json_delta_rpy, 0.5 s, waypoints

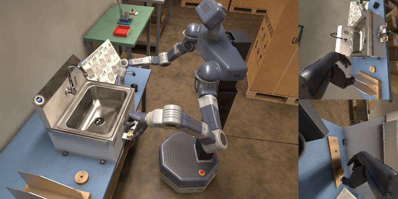R 603 -186 788, 55 15 -82, -26 96 0, 26, tips 15 19 124, 15 75 125, 6 43 74, -10 40 66, -21 40 59. L 457 476 1173, 54 20 -82, -47 88 -10, 37, tips 15 -21 124, 24 -73 125, 6 -73 125, -10 -41 66, -22 -39 60. Base. Camera 410 1069 1927, -4 -72 -69, -100 3 2

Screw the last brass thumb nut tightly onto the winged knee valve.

{"right": {"position": {"x": 5.5, "y": 1.8, "z": -25.1}, "thumb": {"thumb_x": 0.7, "thumb_y": 0.0, "thumb_z": 0.0}, "middle": {"middle_x": 0.3, "middle_y": 0.3, "middle_z": -0.4}, "ring": {"ring_x": -0.1, "ring_y": 0.0, "ring_z": 0.1}, "little": {"little_x": 0.3, "little_y": 0.0, "little_z": 0.0}}, "left": {"position": {"x": 0.2, "y": 0.0, "z": 0.0}, "thumb": {"thumb_x": 0.2, "thumb_y": 0.5, "thumb_z": 0.1}, "index": {"index_x": 0.6, "index_y": -0.3, "index_z": -0.1}, "middle": {"middle_x": 0.0, "middle_y": -0.1, "middle_z": 0.0}, "ring": {"ring_x": -0.1, "ring_y": -0.2, "ring_z": -0.2}, "little": {"little_x": 0.3, "little_y": 0.0, "little_z": 0.0}}, "base": {"forward": 0.0, "left": 0.1, "turn_left": 0.0}}
